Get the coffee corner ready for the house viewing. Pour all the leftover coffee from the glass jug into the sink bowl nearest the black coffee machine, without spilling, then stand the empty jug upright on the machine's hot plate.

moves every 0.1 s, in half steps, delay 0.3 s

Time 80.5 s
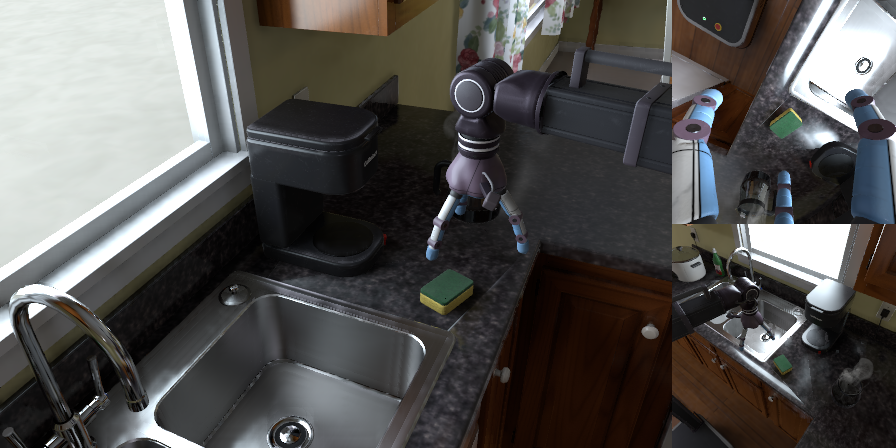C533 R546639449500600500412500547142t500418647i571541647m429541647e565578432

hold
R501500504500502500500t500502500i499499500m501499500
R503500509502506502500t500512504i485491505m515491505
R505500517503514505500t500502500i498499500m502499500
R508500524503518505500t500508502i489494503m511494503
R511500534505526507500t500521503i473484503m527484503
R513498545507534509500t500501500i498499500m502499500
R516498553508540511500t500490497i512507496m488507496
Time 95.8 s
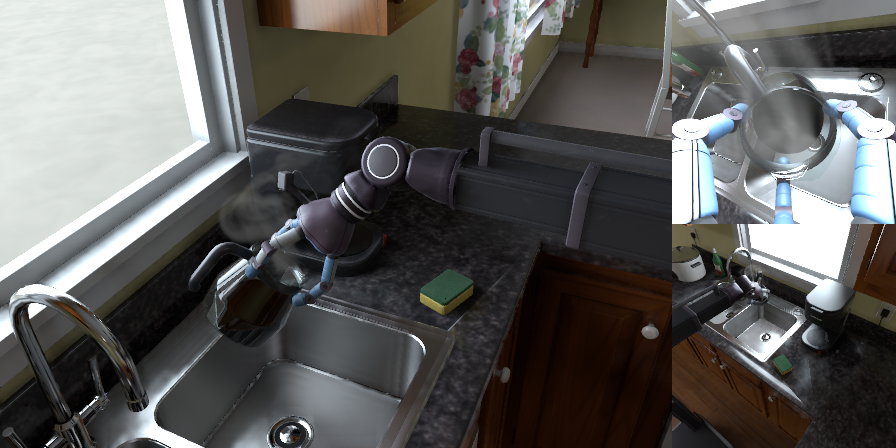C533 R465638429425566492547561563092t500450646i550528647m453526647e532598420

R495494495500498502500
hold
hold
R504494501499500504500
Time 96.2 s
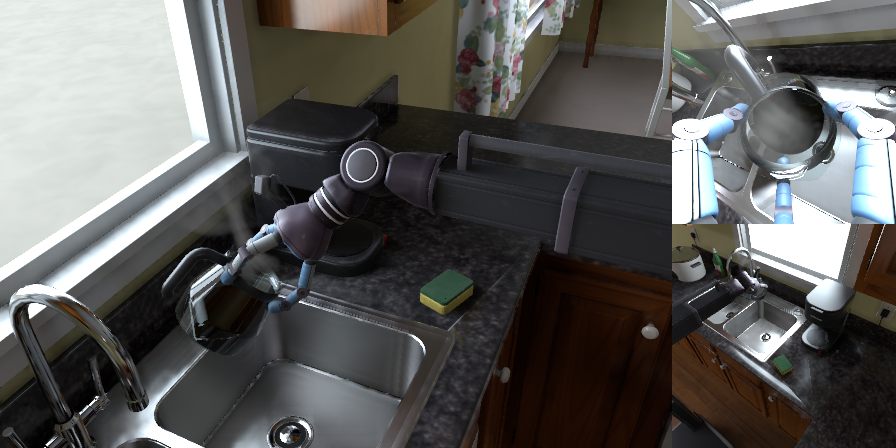C533 R459638426424565490545562564092t500450646i550528647m453526647e528598419

Ri454471484m545477484
hold
R502500498e504506501
R502508498e504514501
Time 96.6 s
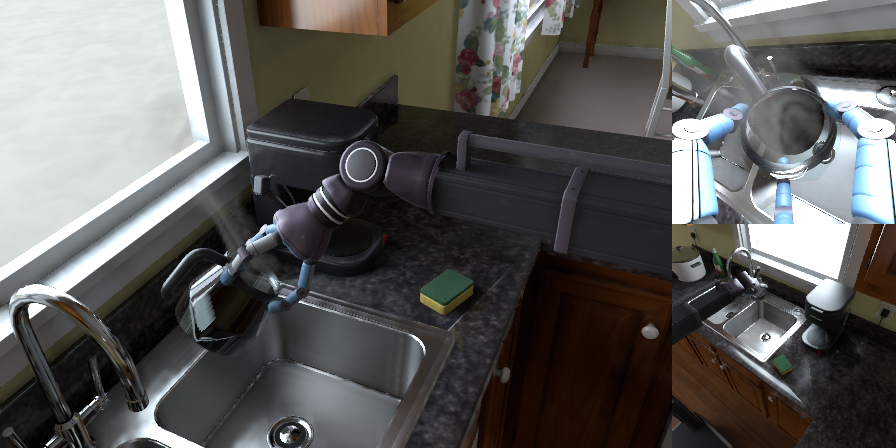C533 R459638426424564490544562564092t500450646i550528647m453526647e528598420

R502520498e502526500
R502532500e502538500
R502544500e502546500
R502554500e500554500
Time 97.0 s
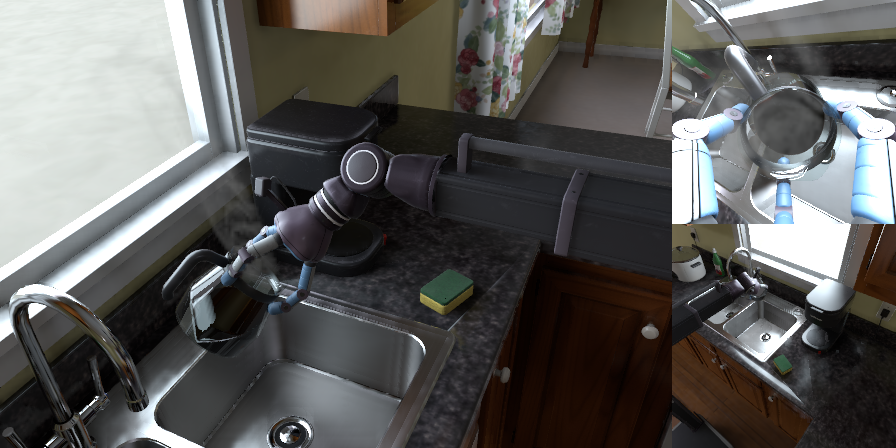C533 R459639426424564490544563564092t500450646i550528647m453527647e528600419

R502562498e498556500
R502564498e496556499
R502560498e500556500
R504560501e500556502
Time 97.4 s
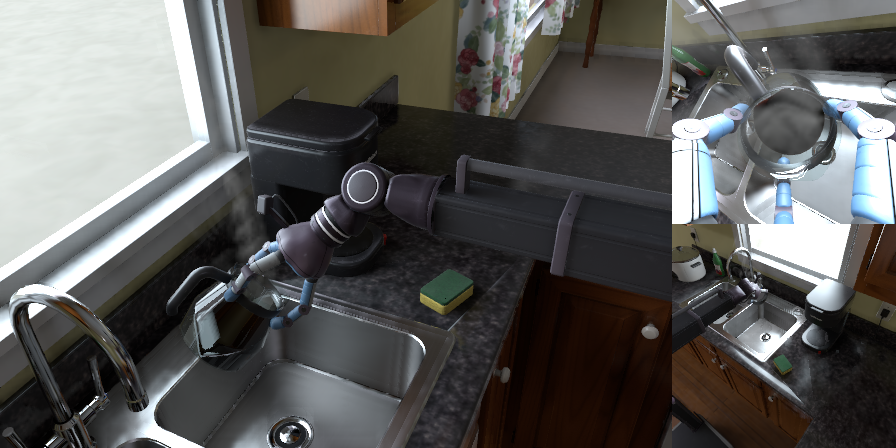C533 R459649426424565490545562564092t500450646i550528647m453527647e528609419

R504556501e502556502
R504556501e502556502
R502556500e502556500
R502556498e502556500
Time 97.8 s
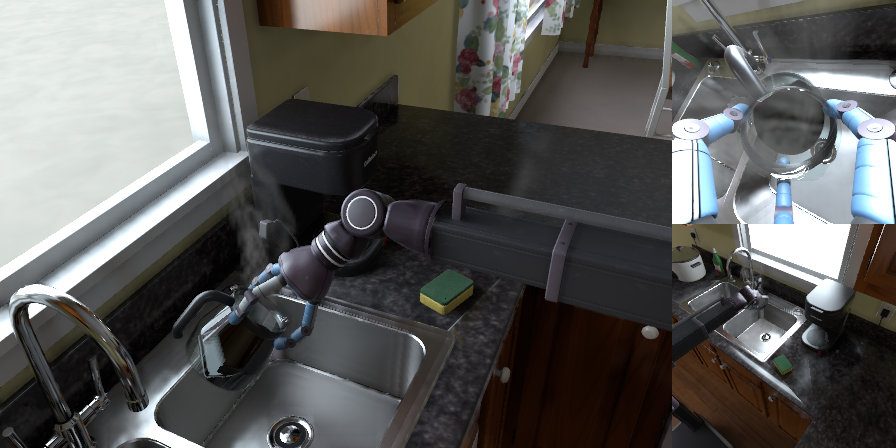C533 R459659426425566490545562564092t500450646i550528647m453527647e527619419

R502560498e500556500
R502558498e500556500
R502558500e502556502
R502556500i453472484m545478484e502556502
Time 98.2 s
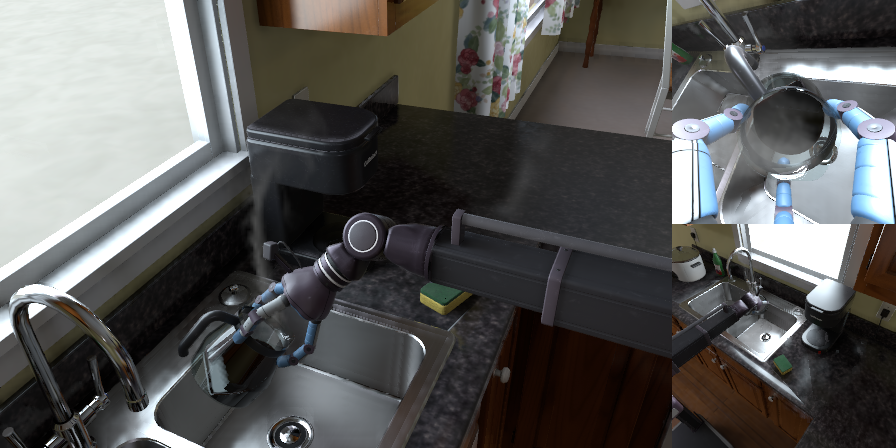C533 R459669426425566490545562564092t500450646i550528647m453527647e527629419

R504558501e502556502
R504556501e504556501
R504558501e502556500
R502556500e502556500
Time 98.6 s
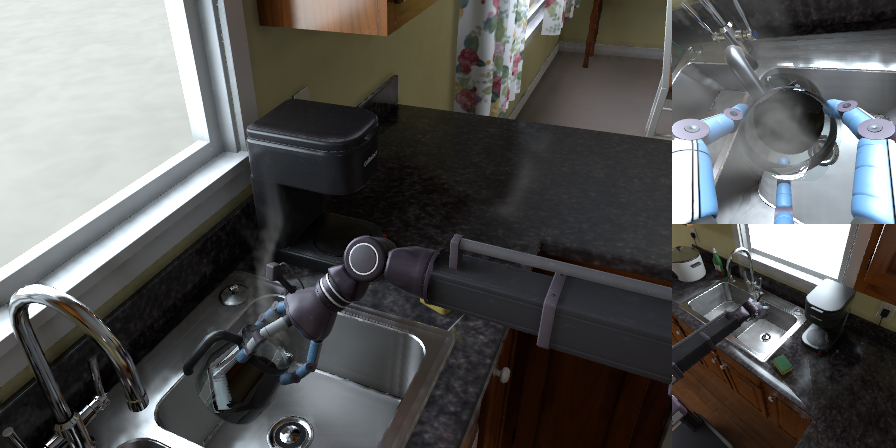C533 R459679426425566490545562564092t500450646i550528647m453527647e527639419

R502558498e502556500
R502556498e502556500
R502554498e504556501
R502546500e506556501
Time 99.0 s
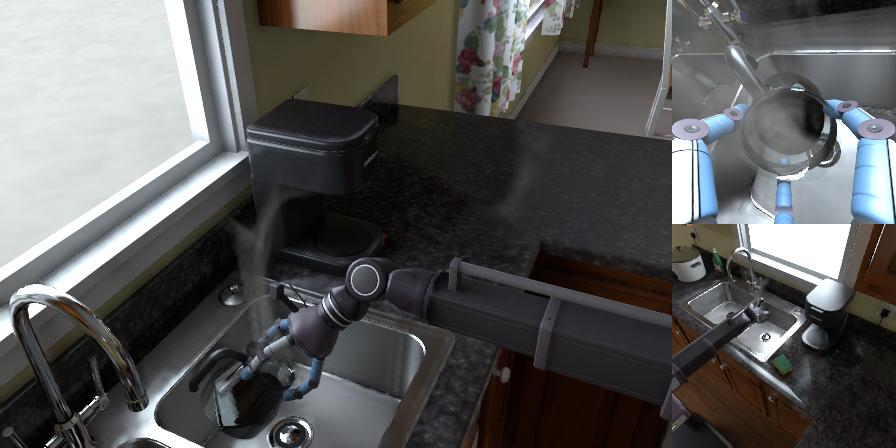C533 R459689426425566490545562564092t500450646i550528647m453527647e527649419

R502536500e508548501
R502524500e504534501
hold
hold
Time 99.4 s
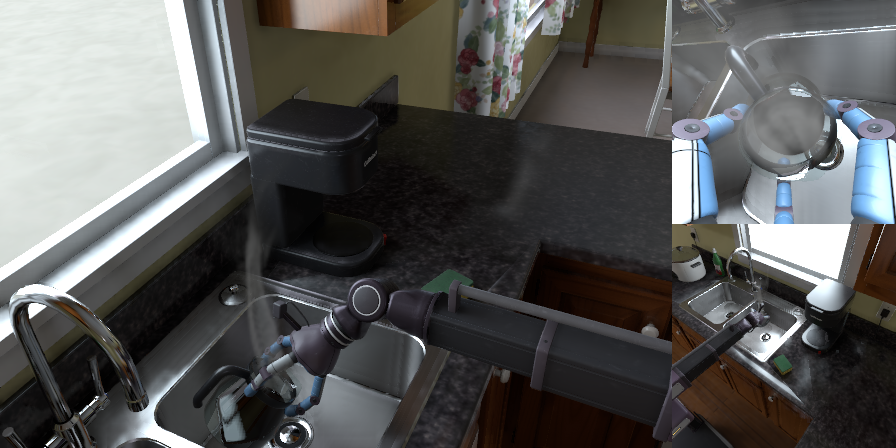C533 R459698426424564490544562564092t500450646i550528647m453527647e528658419

hold
R504490501497500506500
R506484501496500510500
R508470501493500517500i452472484
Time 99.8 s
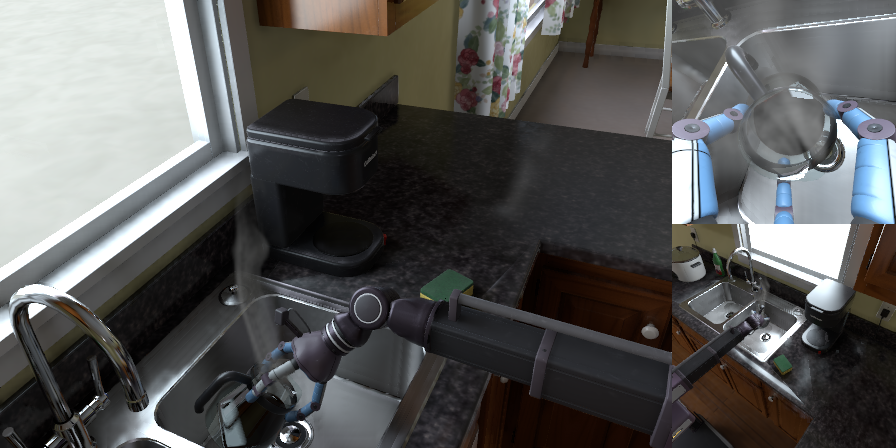C533 R459700426424564490544563564092t500450646i550528647m453527647e528660419

R510460502492500525500
R512450502489500529500
R512446504489500531500
R512446504490500527500
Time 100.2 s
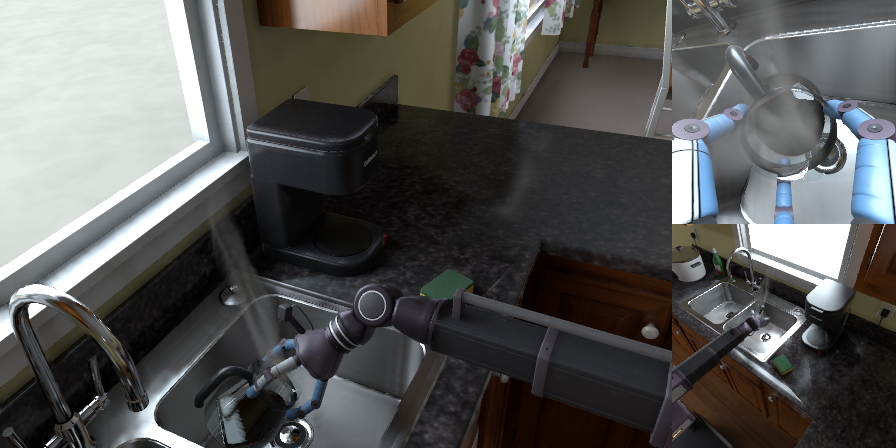C533 R460697426420558488540568562092t500450646i550529647m453527647e531660420

R512450504490500525500
R510452504492500523500t500530493m546479485
R510452504492500525500
R510452504492500525500
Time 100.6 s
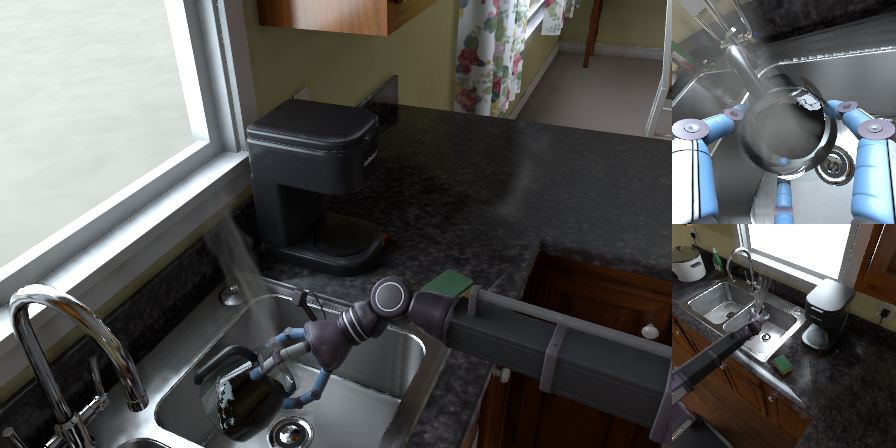C533 R461688426412545485529576558092t500451646i550529647m453527647e537661422

R512452504490500525500i453472485
R512452504490500525500t500536489i449470479m549471479
R512452502490500525500
R510450502492500523500
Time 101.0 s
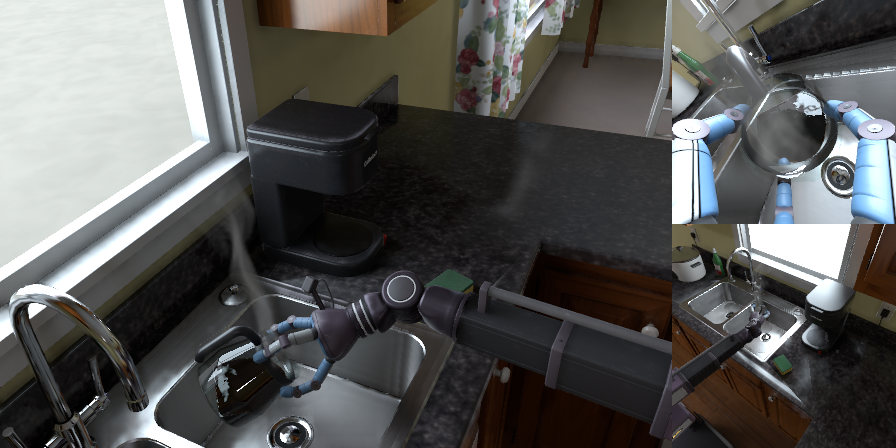C533 R463681427407533483519582554092t500451646i550529647m453528647e541661424

R510448502492500523500
R510448504492500523500
R512448504490500523500
R512448504490498523500
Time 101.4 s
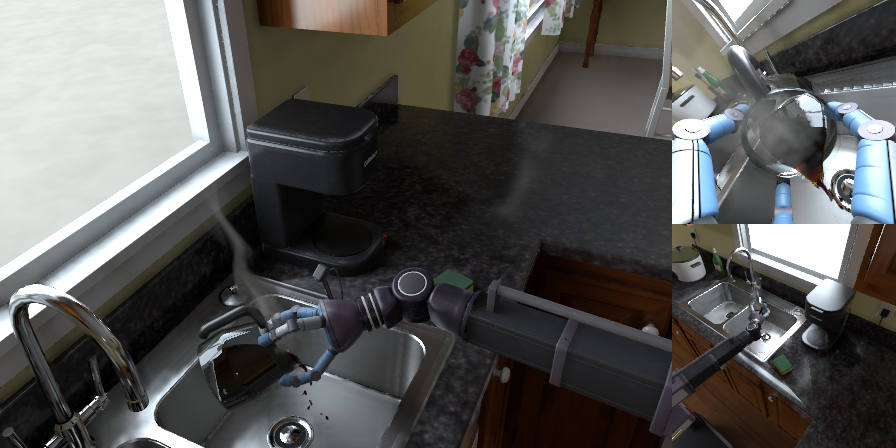C533 R464673428404520482509586550091t500451646i548531647m452526647e544661424

R512448502490498523500
R512446502492500525500
R512446502492500525500
R512446504490500523500
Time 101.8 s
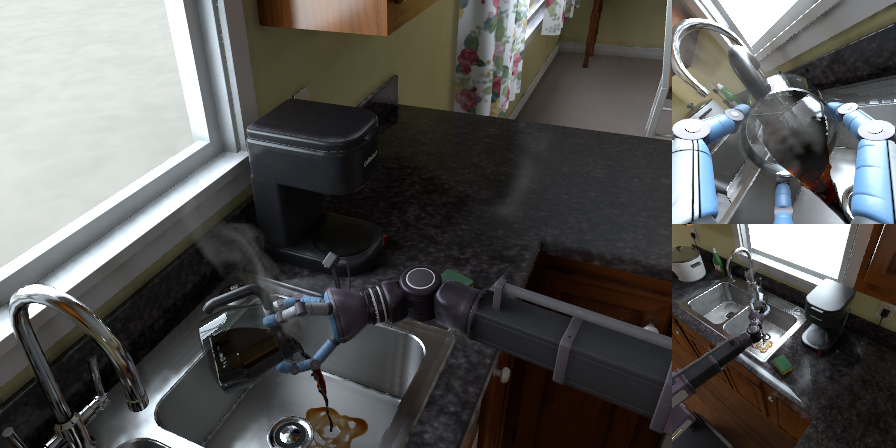C533 R466665428402507480498589545091t500451646i548531647m451526647e546661426

R510448504490500523500
R511444506490500525500
R514438504489500529500
R515428506487500532500
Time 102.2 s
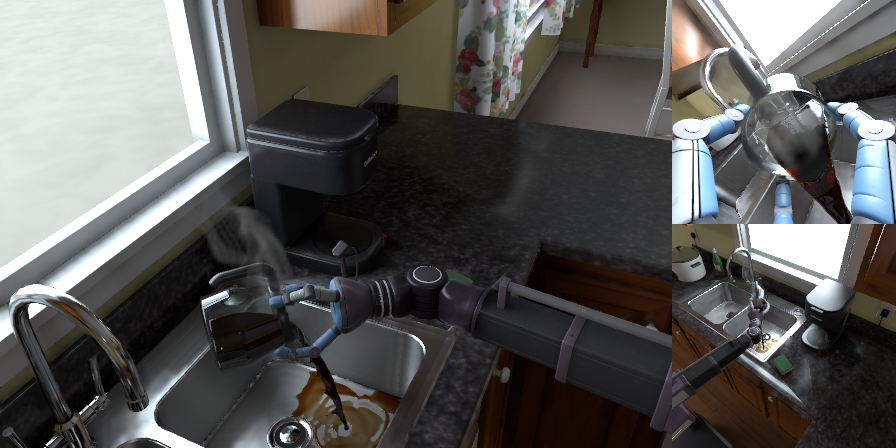C533 R467657429402494481486590541091t500451646i548531647m451526647e548661426

R517420507486500538500
R519412507483500542500
R521412507483500542500
R519420507483500540500
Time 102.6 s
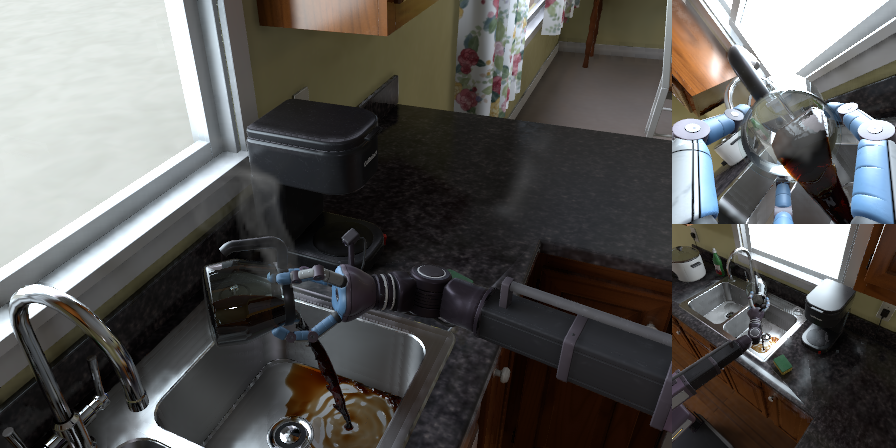C533 R470646430405476482471589534091t500451646i548531647m451526647e549661426

R515434505486500534500
R512450504490500525500
R508466501493500517500
hold
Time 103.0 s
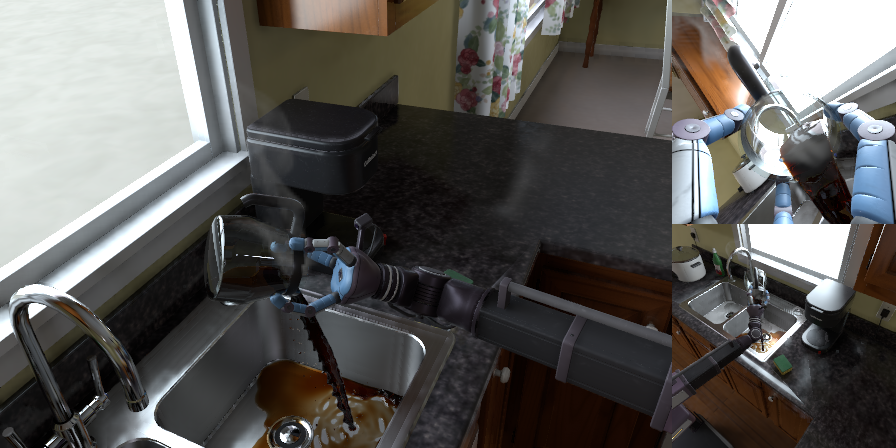C533 R473632431413454485451583526091t500451646i548531647m451526647e547661426

hold
hold
hold
hold
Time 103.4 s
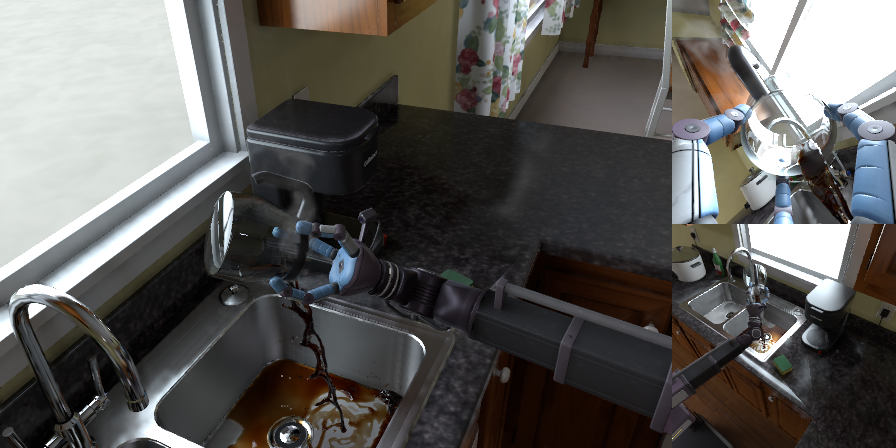C533 R474628432416447487446580524091t500451646i548531647m451526647e546661425

hold
hold
hold
R500496500
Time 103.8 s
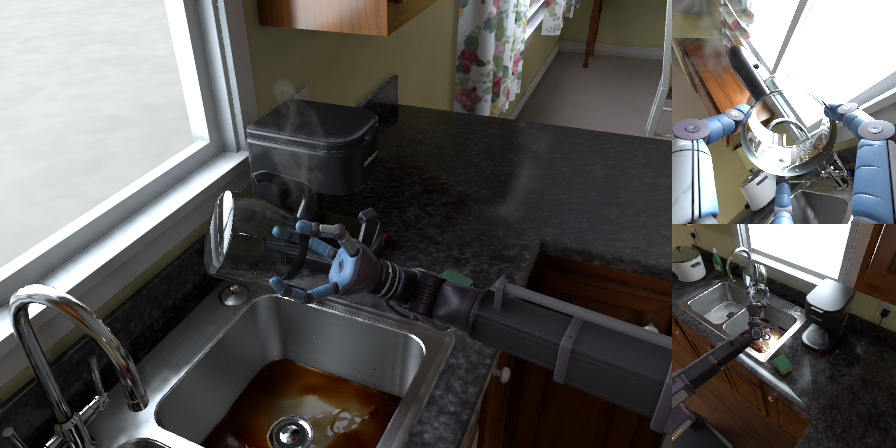C533 R474628432416447487445580524091t500451646i548531647m451526647e546661425

hold
hold
R500498500
R498506498503500496500
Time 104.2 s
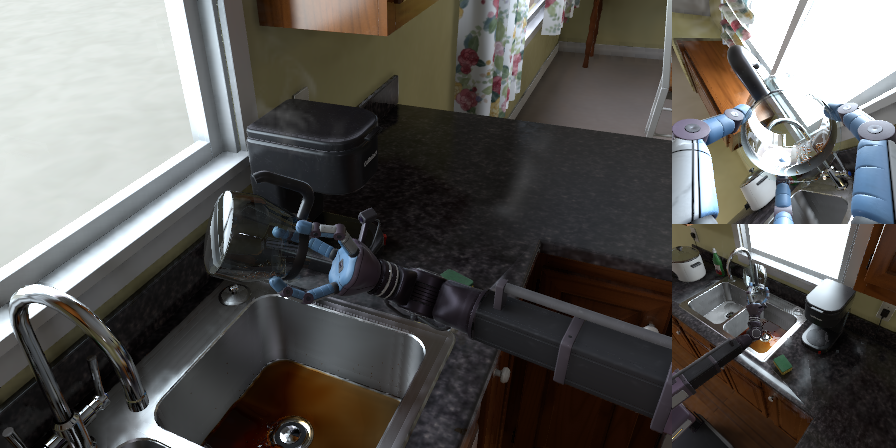C533 R474628432416447487445580524091t500451646i548531647m451526647e546661425

R494520497506500489500
R491540494509500479500
R487558494513500470500
R485570494514500464500
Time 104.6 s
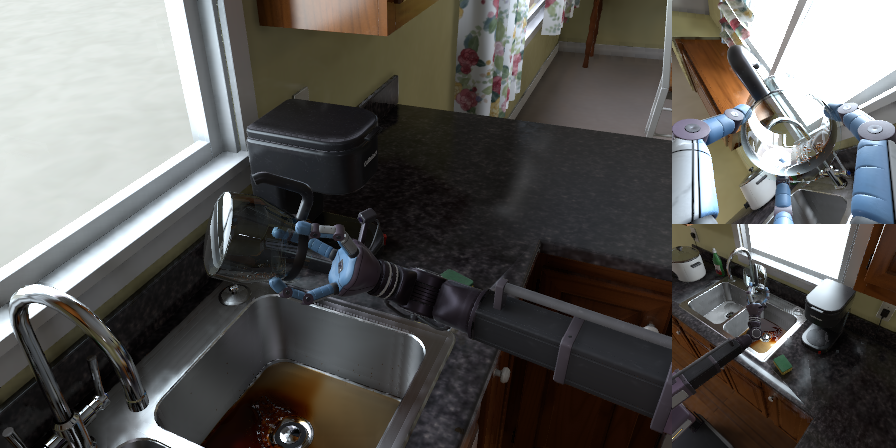C533 R474630431415449486447581525091t500451646i548531647m451526647e546661425

R483576493516500462500
R483578493516500462500
R481580493516500462500
R483580493514500462500
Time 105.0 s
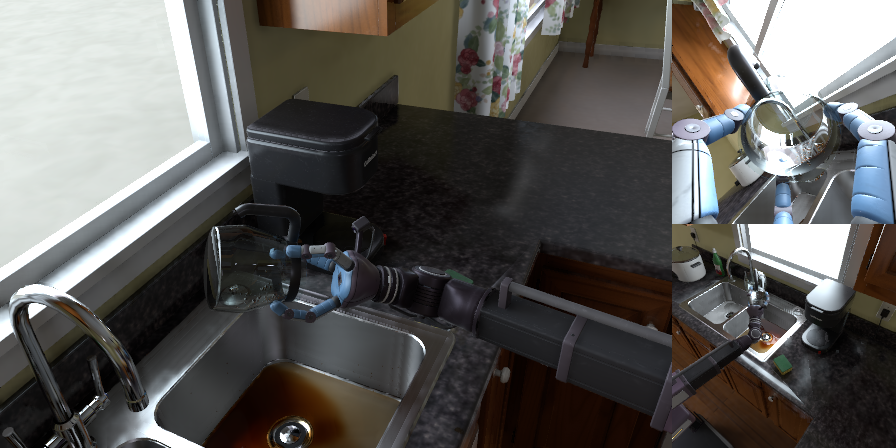C533 R471642430407469483465588532091t500451646i548531647m451526647e548661426

R483578493514500464500
R487564494513500470500
R489548494510500477500
R494526497
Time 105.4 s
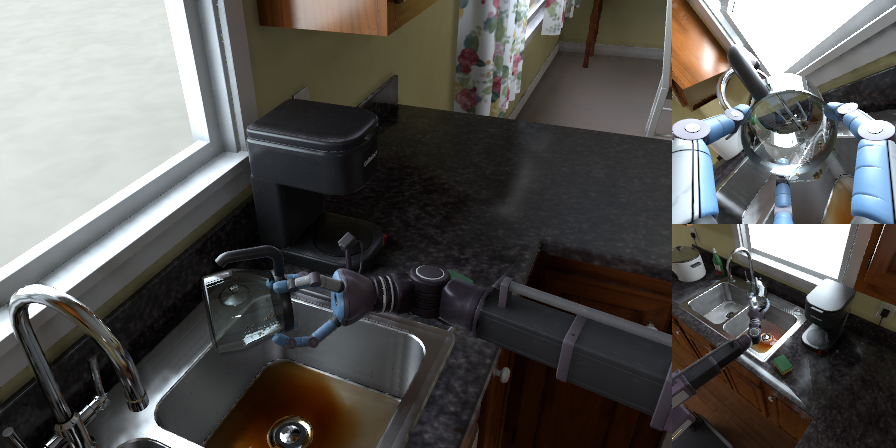C533 R467657429402493481485590540091t500451646i548531647m451526647e548661426

hold
hold
R500498500500500500500
hold
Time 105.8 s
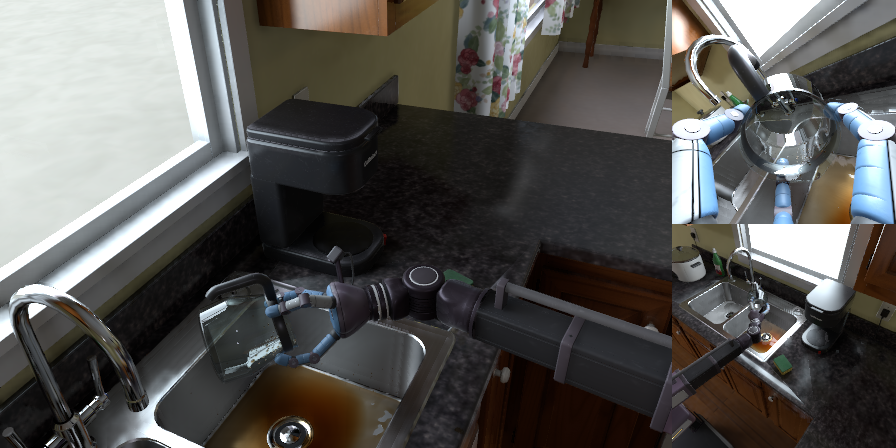C533 R466664428402504481495590544091t500451646i548531647m451526647e547661426

hold
R502494498
R502490498e500492498
R502482498e500484500
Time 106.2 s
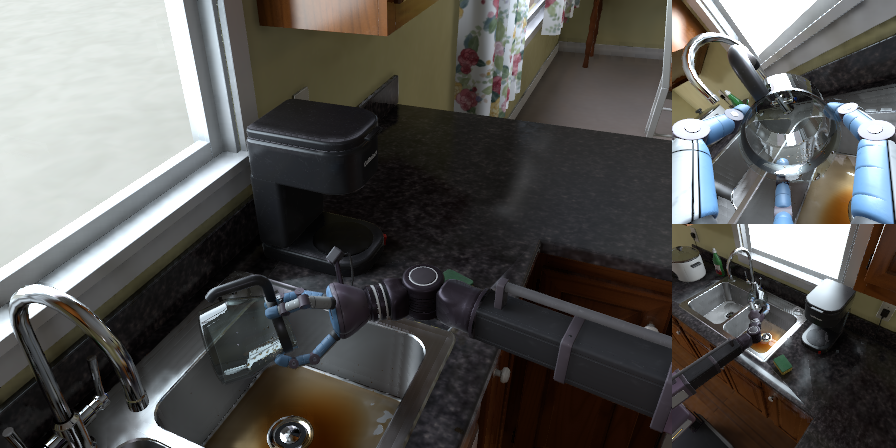C533 R466664428402505481495589544091t500451646i548531647m451526647e547661426

R500470500e500472500
R500458500e500462500
R500448500e500454500
R502438500e500448500
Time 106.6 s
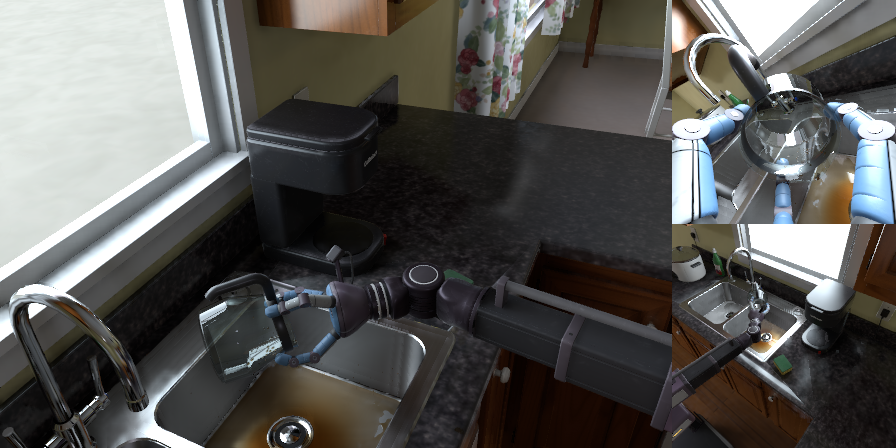C533 R466662428402505481496589544091t500451646i548531647m451526647e547659426

R502428500e502446500
R502428500e502444500
R502434500e500444500
R500436500e500444500
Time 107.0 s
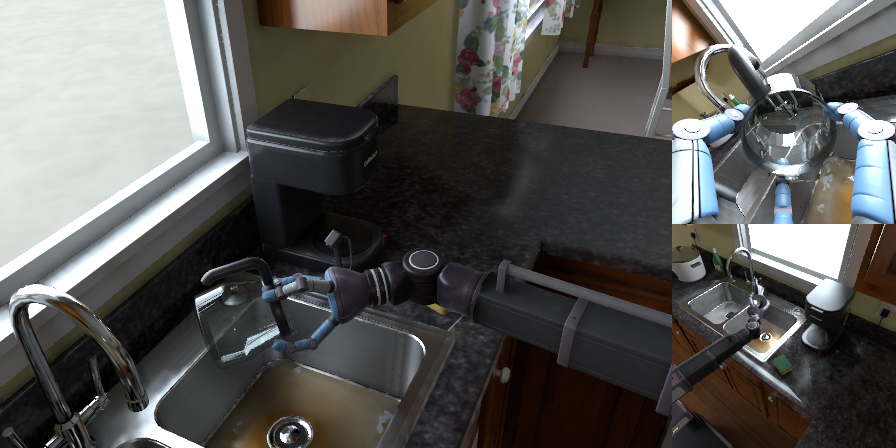C533 R466653428402504481495590544091t500451646i548531647m451526647e547650426

R500436500e500444500
R500436500e500444500
R502434498e500444498
R502434498e500444498
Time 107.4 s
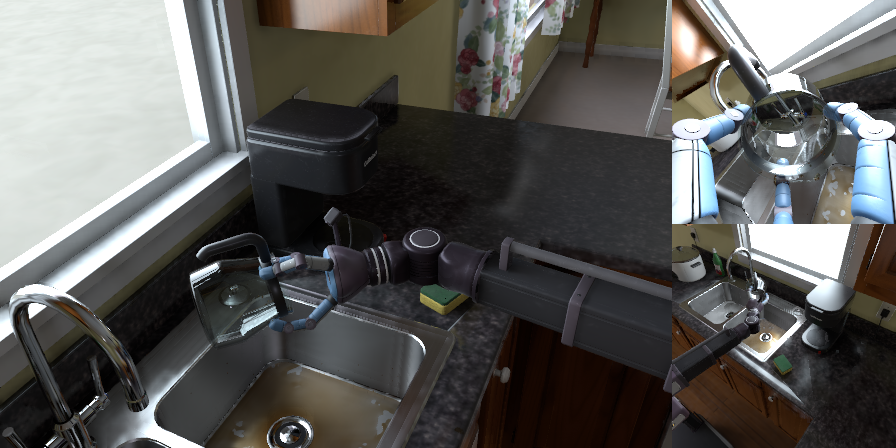C533 R466642428402503481494590544091t500451646i548531647m451526647e547640426

R502434498e500444500
R500436500e500444500
R500436500e500444500
R500434500e500444500
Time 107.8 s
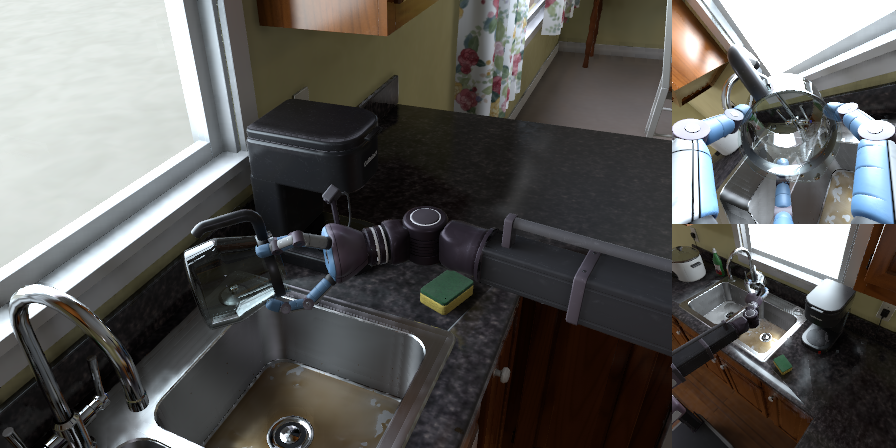C533 R466632428402503481494590544091t500451646i548531647m451526647e547630426

R502436500e500444500
R502436500e500444500
R502438500e500444500
R500436500e500444500
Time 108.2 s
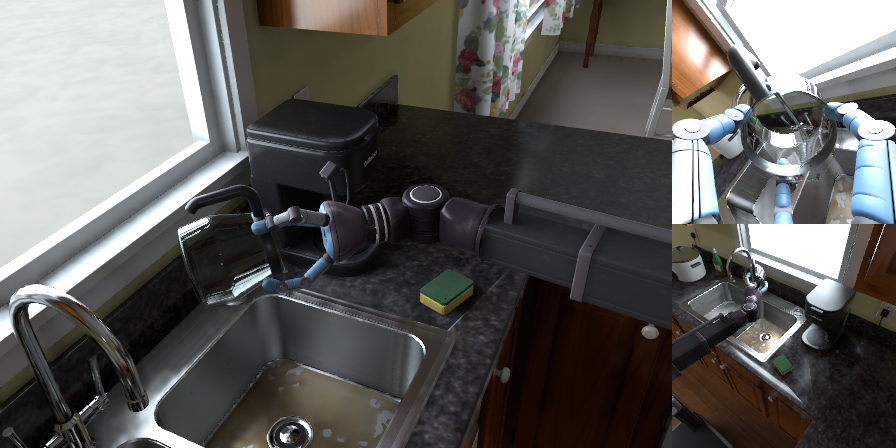C533 R466622428402503481494590544091t500451646i548531647m451526647e547620426

R500436500e500444500
R500436500e500444500
R502440498e500444498
R502448498e500444498
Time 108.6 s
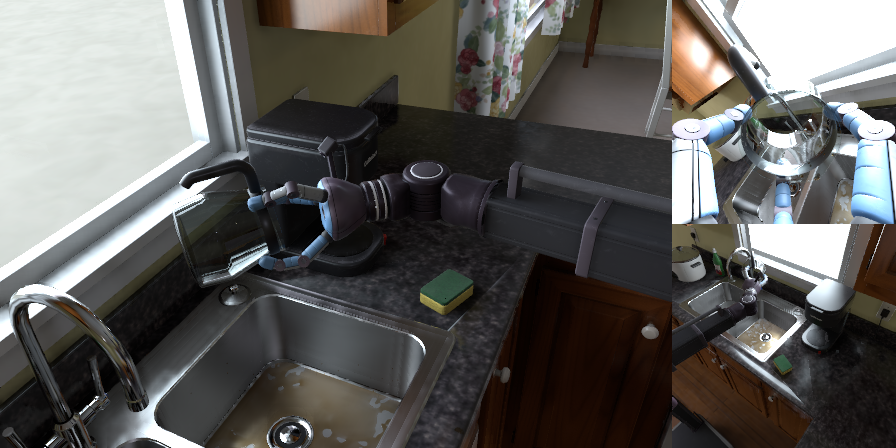C533 R466612428402503481494590544091t500451646i548531647m451526647e547610426

R502458498e500456498
R500472500e500472500
hold
hold
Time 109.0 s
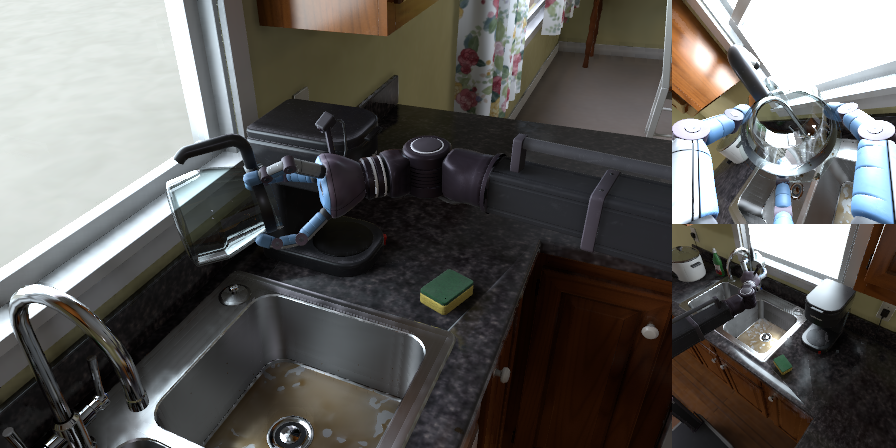C533 R466604428402505481496589545091t500451646i548531647m451526647e547601426

hold
hold
R507496505500498502500
R516496515500492502500
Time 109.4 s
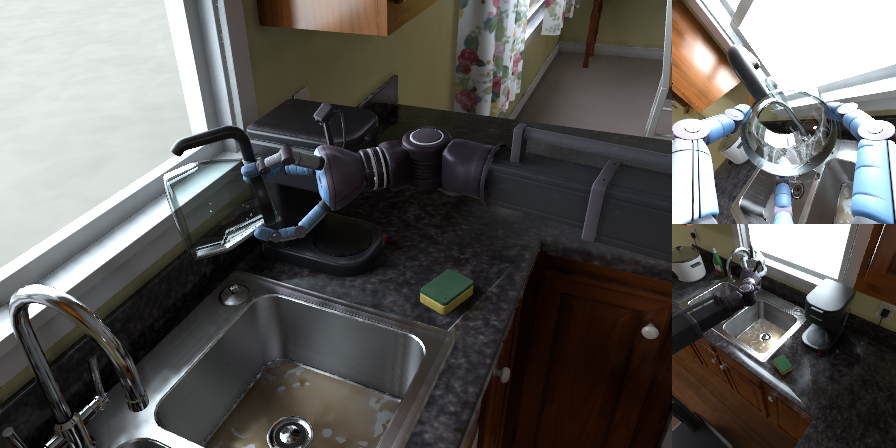C533 R466602428402505481496589544091t500451646i548531647m451526647e547599426

R528498529500486500500
R538502541500478500500
R550508555501472496500
R558516566503464492500
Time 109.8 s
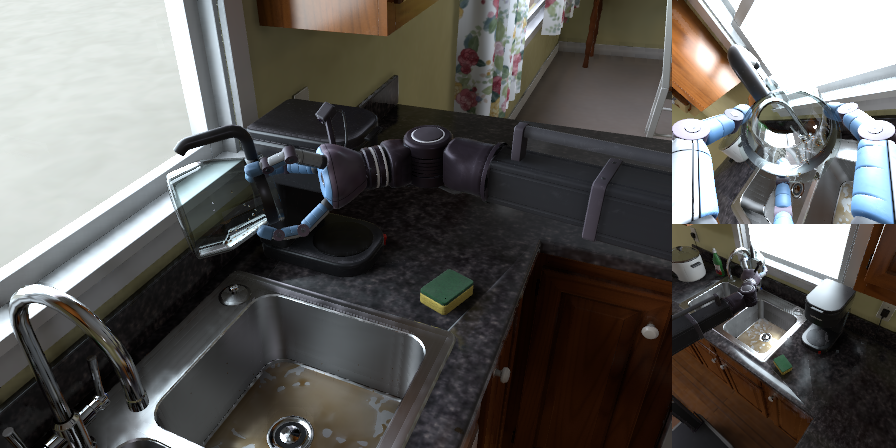C533 R468602430403505477494589544091t500451646i548531647m451526647e548599429

R562526571508460489500
R562534571510460487500
R558540566514462486500
R555544560519462485500
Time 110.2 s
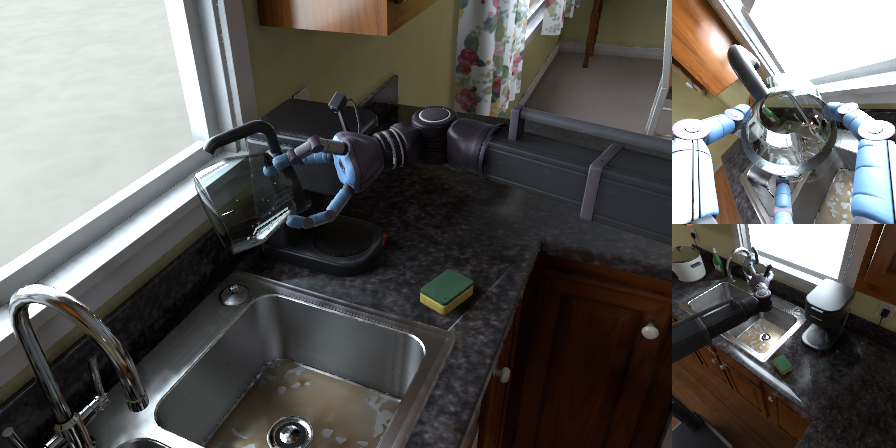C533 R477605440409510459489589544091t500451646i548531647m451526647e551599448

R550548555521464485500
R547552550523464485500
R545554546525466484500
R544556544527468484500
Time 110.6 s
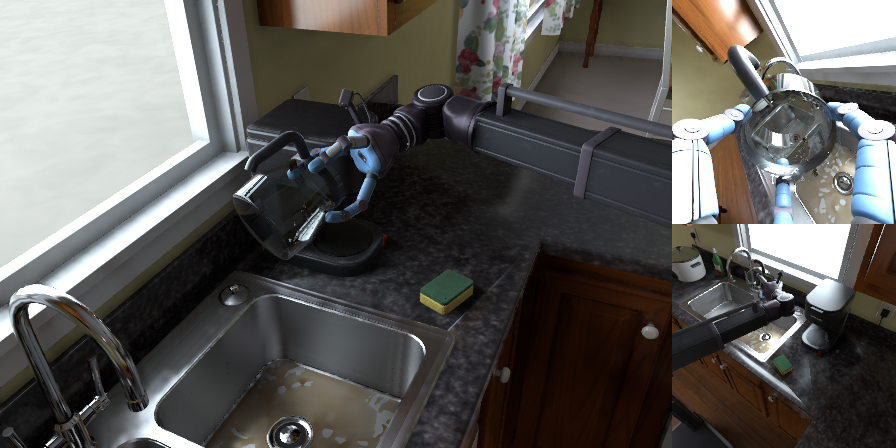C533 R487614450423523441487585551091t500451646i548531647m451526647e552599468

R542556541529470486500
R540556539531470487500
R541556537531470487500
R541556535532470487500
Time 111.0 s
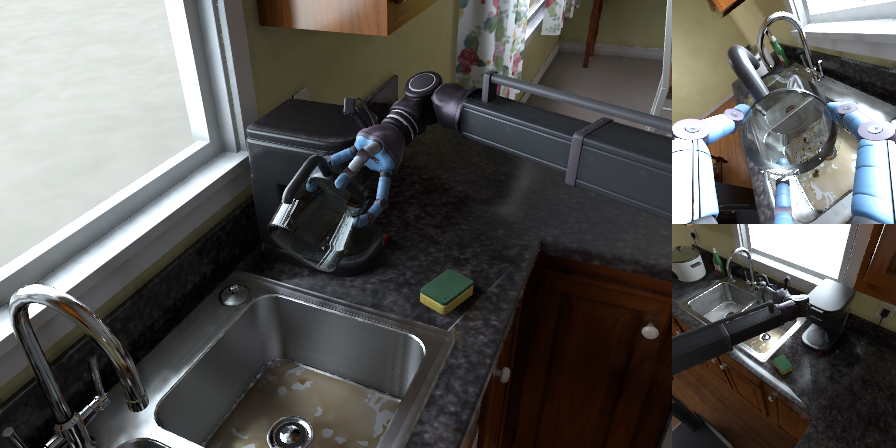C533 R495624458438540432484577561091t500451646i548531647m451526647e549599480

R541554535532470489500
R541552535534470491500
R541550535534472491500
R539548535534472493500
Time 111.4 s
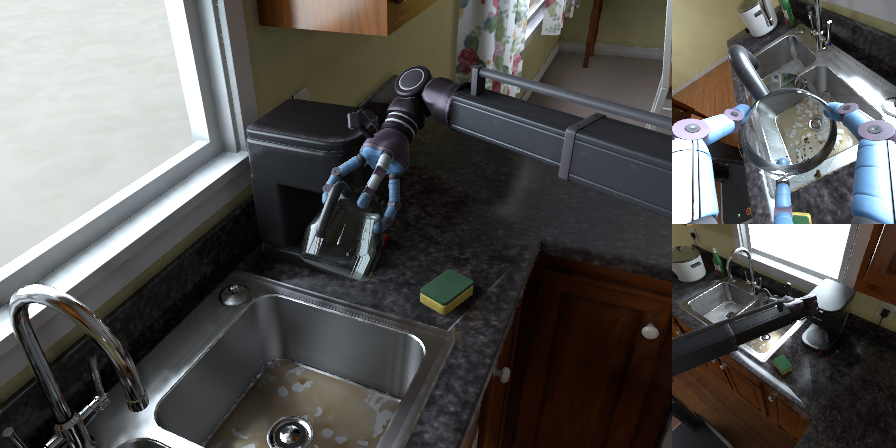C533 R503635464454558432477566572091t500451646i548531647m451526647e547599486

R541544535533472495500
R541542535533470495500t500537489m551474479
R541538537533470497500
R541536537535470499500
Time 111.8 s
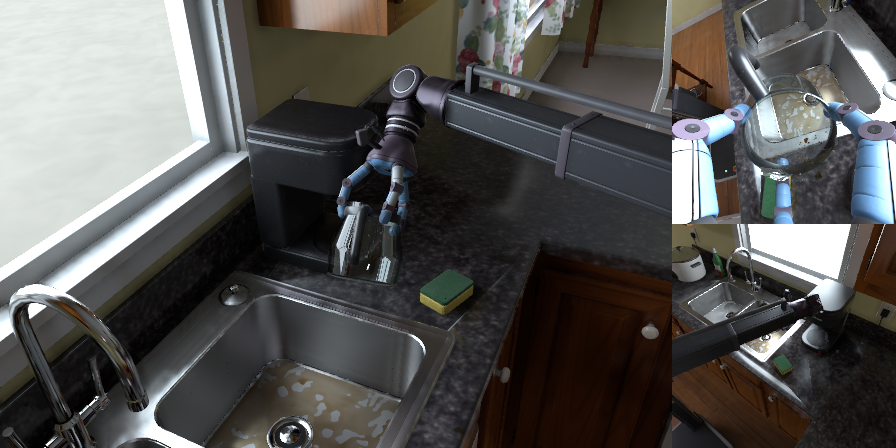C533 R510644471469573439466552579091t500451646i548531647m451526647e545599488

R542532539534470501500
R544530540534470501500
R544526542532470503500
R542524543532468505500
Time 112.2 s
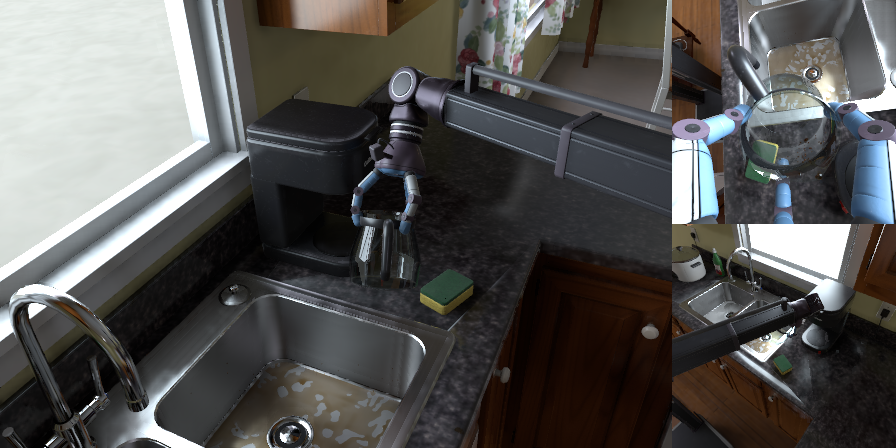C533 R518651477479584451452535580091t500451646i548530647m451526647e546599488

R543520545529468507500
R543516547529466509500
R545514550527466508500
R544510552525464510500
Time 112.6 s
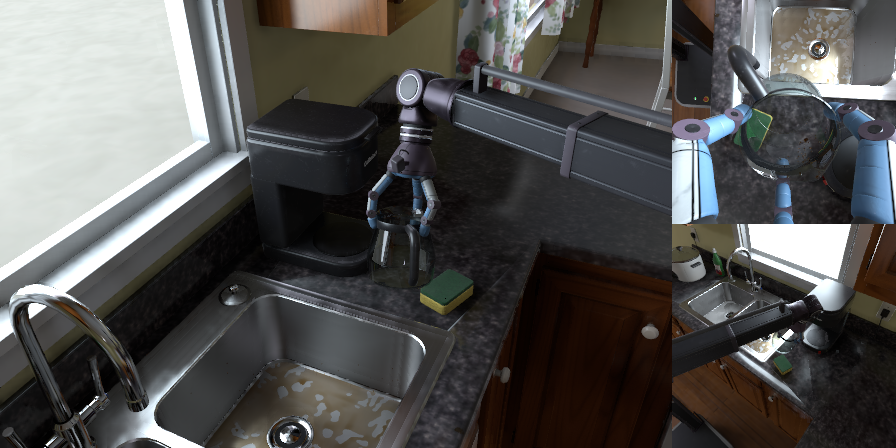C533 R525656485485592465437518575091t500451646i548530647m452526647e550599487

R546508554523464510500
R546506556518462511500
R547504558515460508500
R547502560511458506500
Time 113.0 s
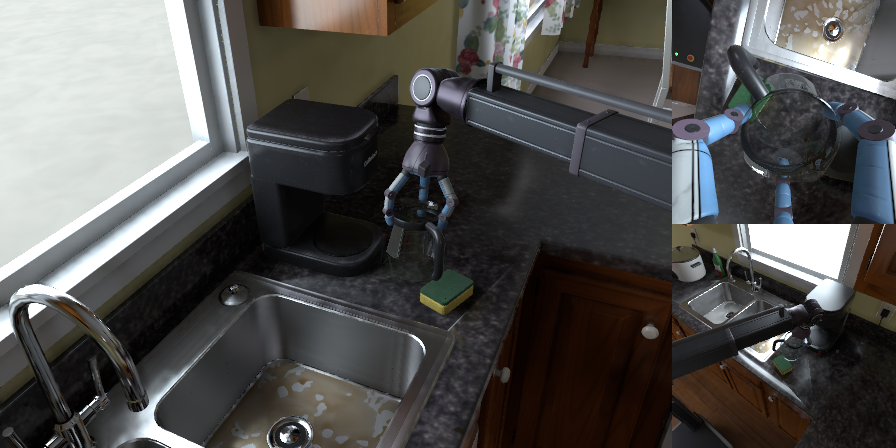C533 R533658495486596477421503562091t500451646i548530647m452526647e556599489

R545500562508456503500
R547498562504456503500
R543498560500456500500
R541498557500458500500
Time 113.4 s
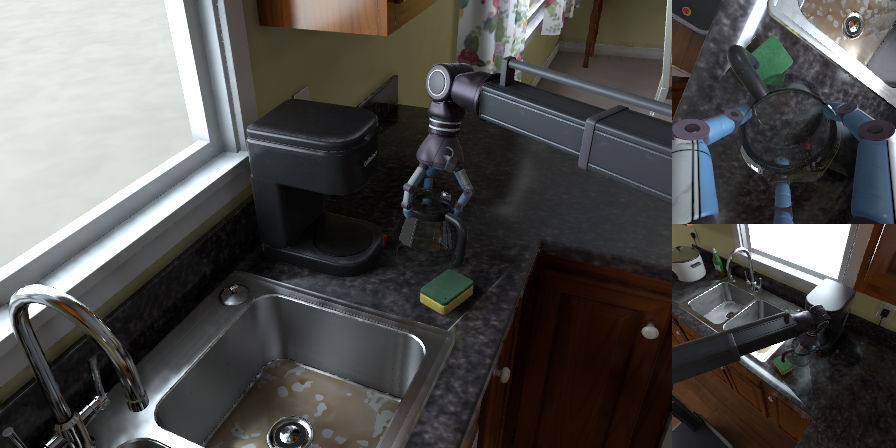C533 R541659505487597481408496540091t500451646i548530647m452526647e563599496

R534498550500462498500
R528498541500468500500
R522500530500478500500
R515500521500486500500
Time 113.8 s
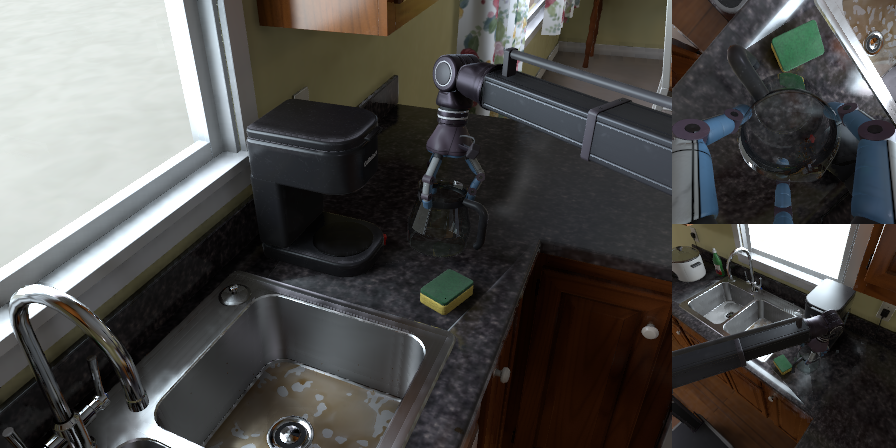C533 R548659515492597479401495515091t500451646i548530647m452526647e566599507

R507500509500492500500
hold
R500498500
hold
